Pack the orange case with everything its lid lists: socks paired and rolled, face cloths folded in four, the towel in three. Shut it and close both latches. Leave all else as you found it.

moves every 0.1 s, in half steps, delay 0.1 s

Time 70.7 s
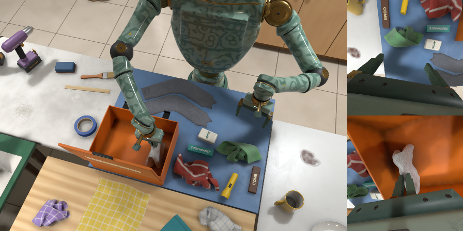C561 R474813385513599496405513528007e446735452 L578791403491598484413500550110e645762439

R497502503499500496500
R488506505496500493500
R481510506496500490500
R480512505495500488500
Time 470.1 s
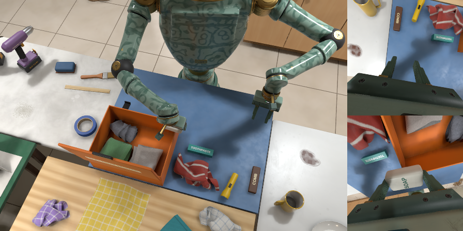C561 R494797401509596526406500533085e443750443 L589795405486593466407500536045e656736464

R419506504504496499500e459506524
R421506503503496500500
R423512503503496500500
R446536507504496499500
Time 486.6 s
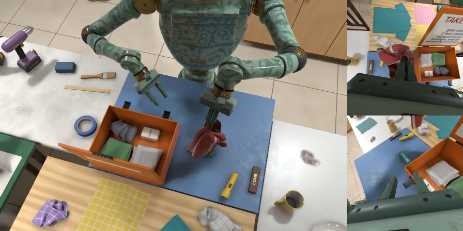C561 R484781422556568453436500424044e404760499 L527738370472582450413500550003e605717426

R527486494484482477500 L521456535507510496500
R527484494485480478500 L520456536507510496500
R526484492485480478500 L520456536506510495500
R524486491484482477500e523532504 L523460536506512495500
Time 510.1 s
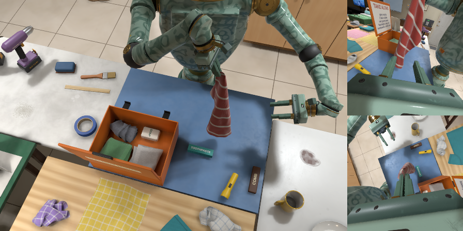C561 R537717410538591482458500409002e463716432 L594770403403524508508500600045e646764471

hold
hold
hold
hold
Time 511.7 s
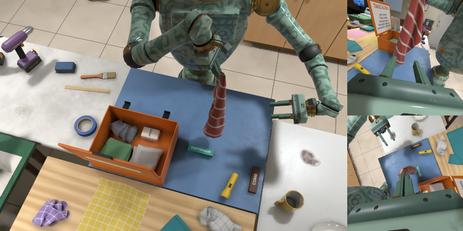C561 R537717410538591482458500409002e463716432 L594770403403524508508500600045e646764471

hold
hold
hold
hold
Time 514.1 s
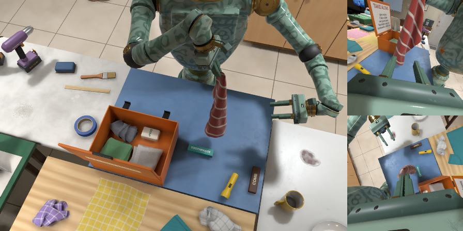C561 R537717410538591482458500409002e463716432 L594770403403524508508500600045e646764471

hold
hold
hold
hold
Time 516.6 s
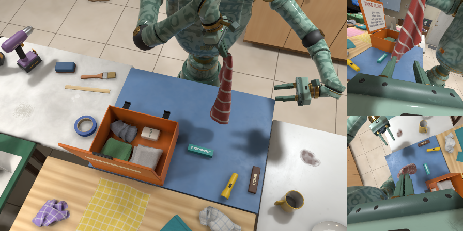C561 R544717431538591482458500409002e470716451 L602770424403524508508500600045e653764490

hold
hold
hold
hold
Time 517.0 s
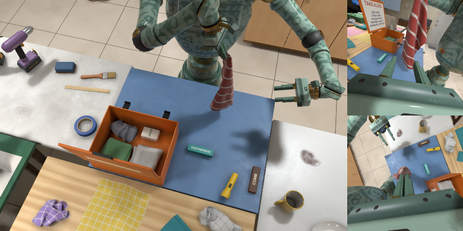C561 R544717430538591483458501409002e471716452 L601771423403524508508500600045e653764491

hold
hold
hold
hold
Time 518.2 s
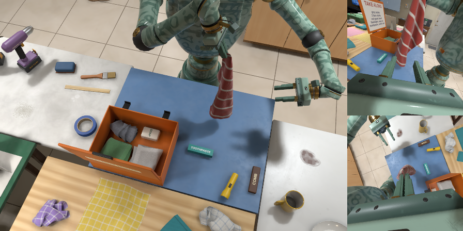C561 R544717430538591482458500409002e471716452 L601771423403524508508500600045e653764491

hold
hold
hold
hold
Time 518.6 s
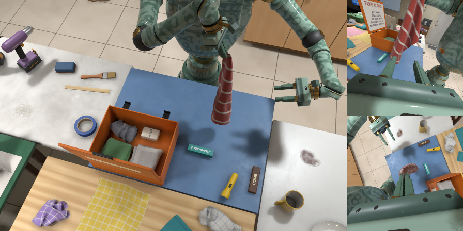C561 R544717430538591482458500409002e471716452 L601771423403524508508500600045e653764491

hold
hold
hold
hold
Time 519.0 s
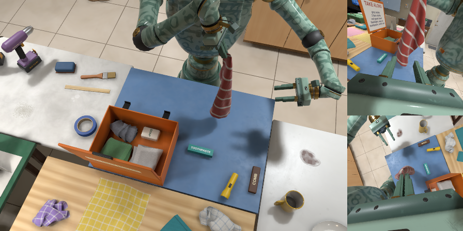C561 R544717430538591482458500409002e471716452 L601771423403524508508500600045e653764491

hold
hold
hold
hold
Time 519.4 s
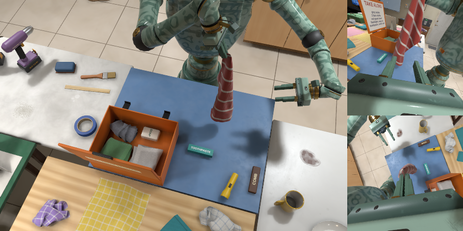C561 R544717430538591482458500409002e471716452 L601771423403524508508500600045e653764491

hold
hold
hold
hold
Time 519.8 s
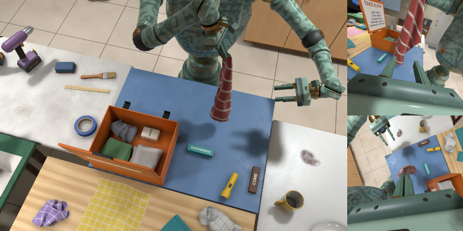C561 R544717430538591482458500409002e471716452 L601771423403524508508500600045e653764491

hold
hold
hold
hold
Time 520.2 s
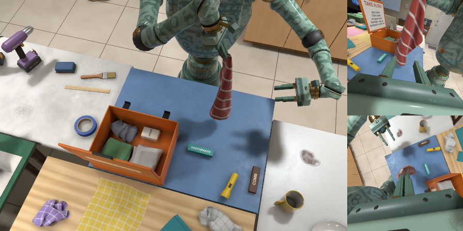C561 R544717430538591482458500409002e471716452 L601771423403524508508500600045e653764491

R491498505494488503500 L500504500
R483498508488474508500e483488502 L501510501500498497500
R481500509487470509500e476482503 L500512503
R481500509488472508500e472484505 L500512503500498497497
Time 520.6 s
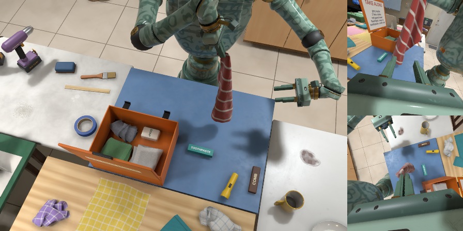C561 R542717431537591482470494405002e469715452 L601772423403525507508500600045e653764491

R481500509490472510500 L500514500
R481498509488470511500 L501512499499498499500
R481500509487470509500e484492504 L501512501500498497500
R481500509488470508500e480488505 L501512501500498497500
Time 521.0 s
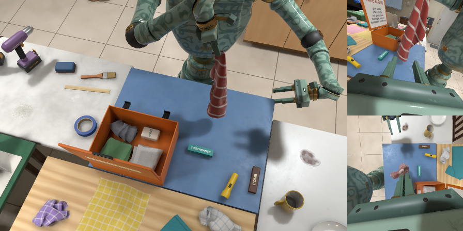C561 R538717433535592482492483402002e464713453 L602775423404526506506500600042e653765492

R481498509488472508500e480492505 L501512501
R483498508487472509500e484496504 L501514501500498497500
R483498508487470509500e484496504 L501514501
R481500509488470508500e480496505 L501512501500498497497
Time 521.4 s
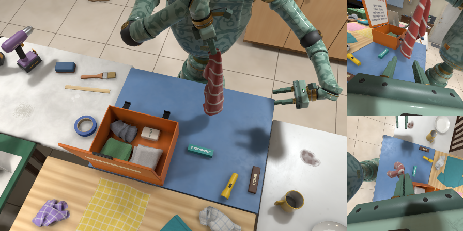C561 R534717435532592480516474405002e460711454 L602778423404528505505500600042e653766493

R481500509488472508500e477488508 L500510500
R481498509488472511500e481490506 L500512500500498497500
R484498509488470511500e490492504 L500512503
R488500508491468511500e490492504 L501512501499498499500
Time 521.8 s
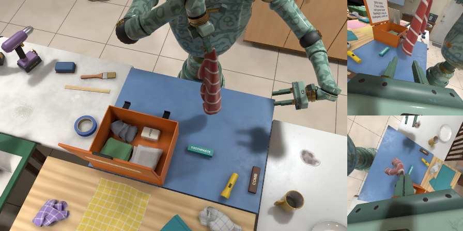C561 R530717437530593479538468414002e456709455 L602781423405530504504500600039e652766493

R488500508491468511500e488488505 L500510500
R487500509491468511500e483484508 L500510500500498497500
R485500511491470511500e486482508 L501512501
R487498509491470511500 L501510501
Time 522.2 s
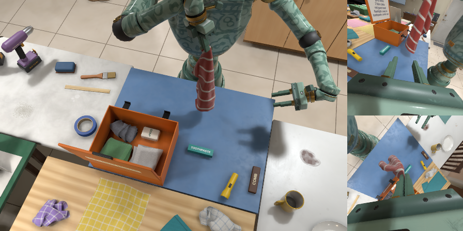C561 R527717438527594479561466428002e453707456 L602784423405531502502500600039e652768494

R488500508490468512500 L501510501500498497500
R488500508490468512500e491488505 L501512501
R487500509492470512500e483480511 L501512501
R487500509491470511500e488484508 L500510503
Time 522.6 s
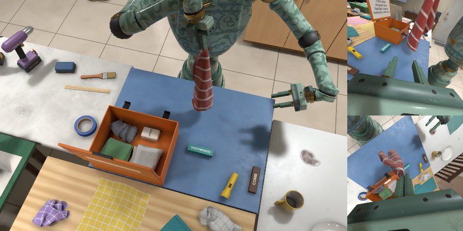C561 R524717440524595478579468448002e451705457 L603786423405532501501500600039e652768495

R487500509491468511500e493496504 L500510500500498497500
R487498507491468511500e490490507 L500510500
R487498507491470511500e487484509 L501510501500498497500
R487500509491470511500e488488508 L501510501
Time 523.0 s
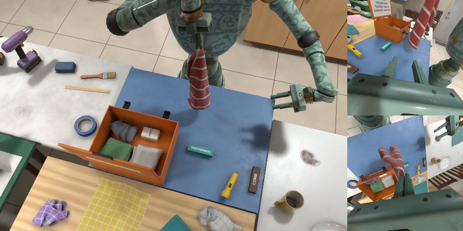C561 R521717441521595477592473471002e448702459 L603789423406534501500500600039e651769495

R487500509490468512500e490492507 L501510501499498499500
R488500508491468511500e494492505 L500512500
R488500508494468511500e490492507 L500512500500498497500
R488500508494468511500e491496505 L501510501
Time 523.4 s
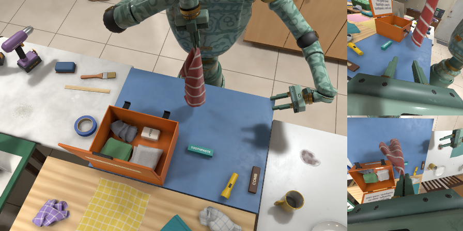C561 R519718443518595475598480495002e446700461 L603792423406535499499500600039e651770496

R488502508495468510500e488500505 L501510501
R488502508495468510500e488500505 L500510500500498497500
R488500508495468510500e490494507 L500510500
R488502508495468510500e491498505 L500512503
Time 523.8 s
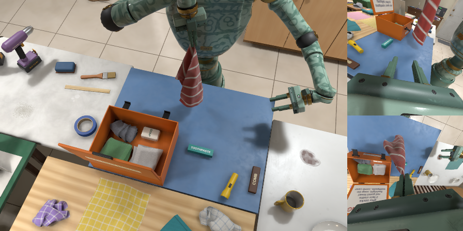C561 R516718445517595475597488521002e443699462 L603794423407537498498500600039e650770497

R488502508495470510500e491498505 L501510501500498497500
R488502508495468510500e488494508 L503512500
R488502508494468511500e491490508 L501512501
R488502508494468511500e490496507 L500510503500498497500
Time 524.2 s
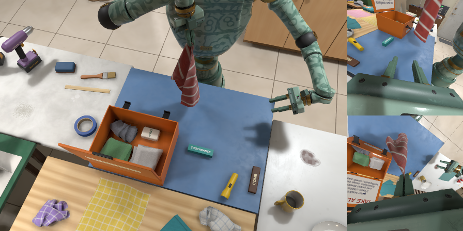C561 R514719446515596476590497544002e441699463 L604797423407538497497500600039e650771497

R488500508495468510500e491500505 L501510501
R490502507495468510500e491498505 L501512501
R490502507495468510500e493494507 L500510500500498497500
R488502508497468511500e491498505 L500510500
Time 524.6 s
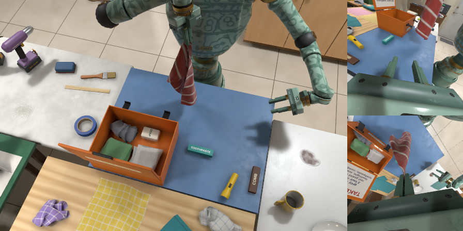C561 R511719448513596475576506565002e439698465 L604799424408539496496500600039e649772498

R488502508497468511500e490498507 L501510501
R490500507495470510500e488496508 L501510501
R493500504497482506500e494496505 L500506500499498499500
hold
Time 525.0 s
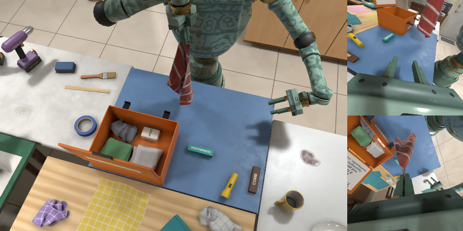C561 R509720449512596475559513580002e437697466 L604802424409540495495500600039e649773498

hold
hold
hold
hold
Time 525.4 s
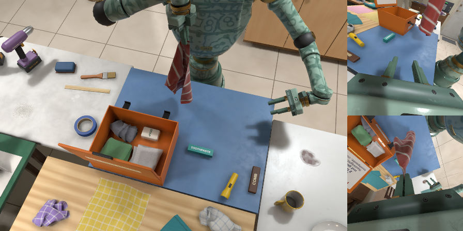C561 R509720449512596475558514580002e436697466 L604802424409541495494500600039e649773498

hold
hold
hold
hold
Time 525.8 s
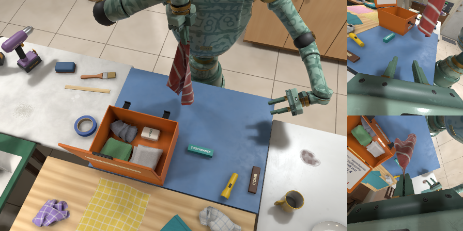C561 R509720449512596475558514580002e436697466 L604802424409541495494500600039e649773499

hold
hold
hold
hold
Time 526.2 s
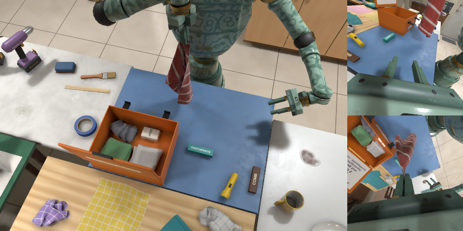C561 R509720449512596475558514580002e436697466 L604802424409541495494500600039e649773499

hold
hold
hold
hold
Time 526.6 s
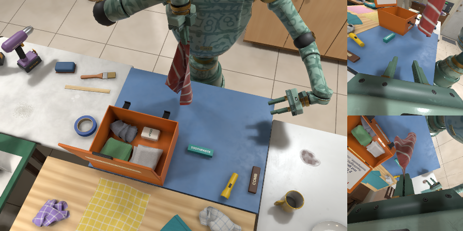C561 R509720449512596475558514580002e436697466 L604802424409541495494500600039e649773499

hold
hold
hold
hold
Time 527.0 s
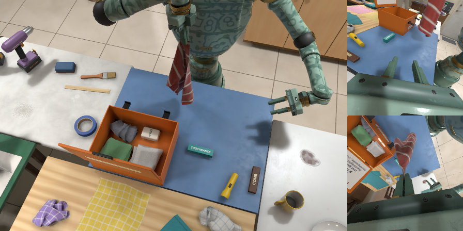C561 R509720449512596475558514580002e436697466 L604802424409541495494500600039e649773499

hold
hold
hold
hold
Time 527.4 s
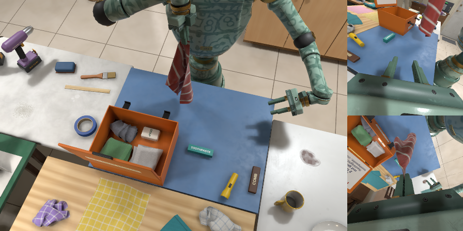C561 R509720449512596475558514580002e436697466 L604802424409541495494500600039e649773499

hold
hold
hold
hold
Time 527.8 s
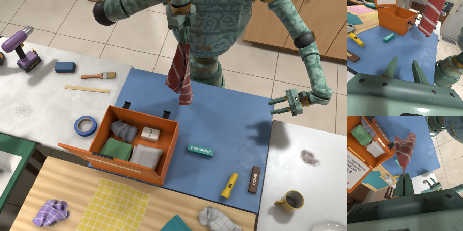C561 R509720449512596475558514580002e436697466 L604802424409541495494500600039e649773498

hold
hold
R501500501500498500500
R501502501497488503500 L500500500
R501504501496478504500e499506499 L499502499501498499500
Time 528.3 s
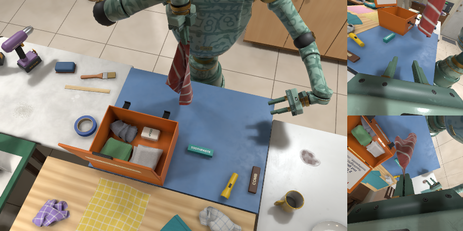C561 R509720449512596475558514581002e437697466 L604802424409541495494500600039e649773498

R501506501497474506500 L497502497
R500506500496474507500e500508497 L497502497500498500500
R503508500496474507500 L497502497500496500500
R503508500497474506500 L497500497
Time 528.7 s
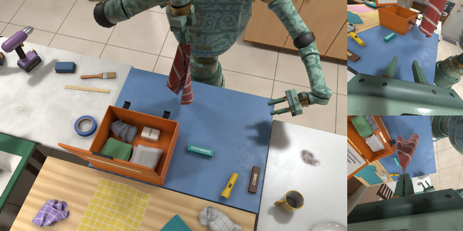C561 R509721449512596474541518589002e437699466 L603802423409541494493500600039e648773498

R503506500497474506500e499506499 L497500497499498499500
R501506501496474507500 L497502497499496499500
R501506501494474505500e497506500 L497502497501496499500
R503510500496474504500 L497504497
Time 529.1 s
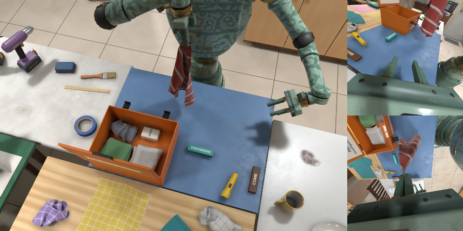C561 R510723449513596474522523595002e437701465 L603803422409542491490500600039e648774499

R507522493498478504500 L496502496500496500500
R513534485497484503500 L496502496500494500500
R515540484497486503500 L496504496
R515540484497486503500 L496504496500496497500
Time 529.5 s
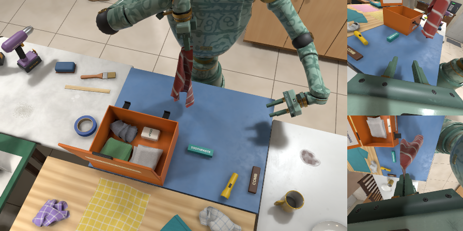C561 R511728447514596474505525597002e438706463 L602804421410542489487500599039e648774499

R515540484496486501500 L495502494500494497500
R515538484496486501500 L495502494500494500500
R516534482 L496502496500496500500
R518530478 L499502496
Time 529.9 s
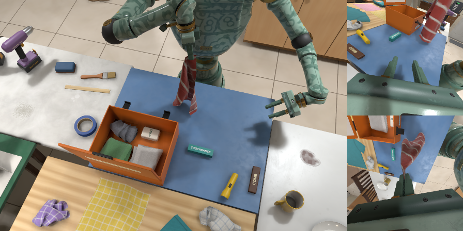C561 R515737443515595473495528596002e441717460 L601804420411543486484499599039e647775500

R519528477 L500502497499498499500
R518528478500502500500 L497502497499496499500
R518528478e523538492 L497502497500496500500
R519528479 L497500497
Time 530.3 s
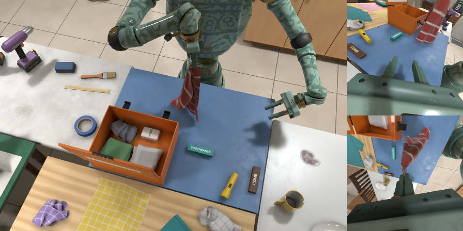C561 R519744438515595474495528596002e446723458 L601805419412544483482500598039e646776500

R519528477499502499500 L497502497501498499500
R519528477 L497502497501496499500
R518528478
R521526478500502500500 L497500497499498499500
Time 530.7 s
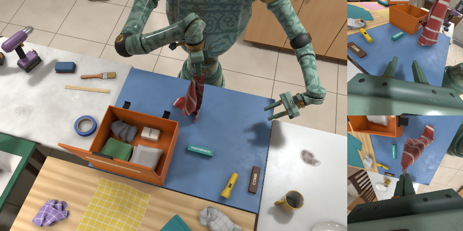C561 R523750433515595473496528596002e451731457 L600806418412544482479499598039e646776500

R522522474501504499500 L497502497499496499500
R525518471500504497500 L497502497500496500500
R527516470 L497502497
R525518468499504499500 L497502497500498500500
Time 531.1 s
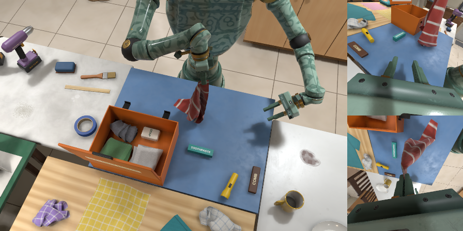C561 R528756427516595474498527596002e457737456 L599806417413545480477500597039e645777501

R525518468 L497502497500496500500
R525516468499504499500 L499502499500496497500
R527514470500504497500 L499502499
R527516470500504497500 L497500497500498500500
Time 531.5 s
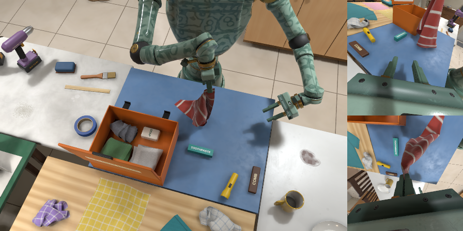C561 R534760419515595473501527596002e465741456 L599807416414545478475500597039e645777501

R525518468500504500500e541520503 L496500496500496500500
R525516468499504499500 L497502497
R528512468497506497500 L497502497500498500500
R530508467497506497500 L497502497500496500500
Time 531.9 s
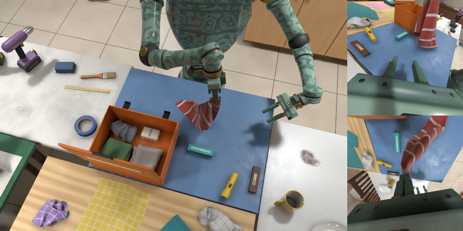C561 R540764412516595474505526597002e474745456 L598807415414546476473500596039e644778501

R531504466497504497500 L496502496500496500500
R532504467497504497500 L496502496500496497500
R532506467497506497500 L497502497500496497500
R531506466497506497500 L497502497500496500500
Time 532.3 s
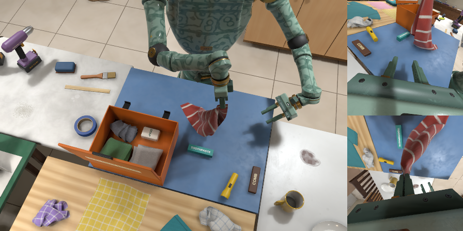C561 R547766405516595473509526596002e483745456 L598808414415546474470500595039e644778501

R531504466497506497500 L497502497500496500500
R528504468496506496500 L497502497
R518502481
hold
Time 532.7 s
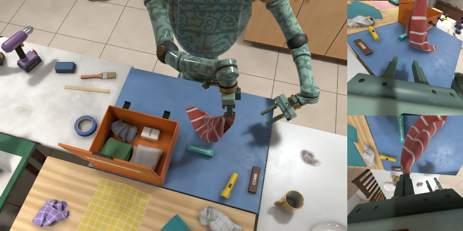C561 R553768397517594471514527595002e492741456 L597809414416547472468500595039e643779502

hold
hold
hold
hold
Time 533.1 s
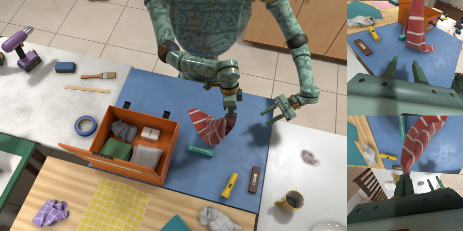C561 R554768396517594470514528595002e492741456 L597809413416547472468500595039e643779501

R500496500
hold
hold
hold
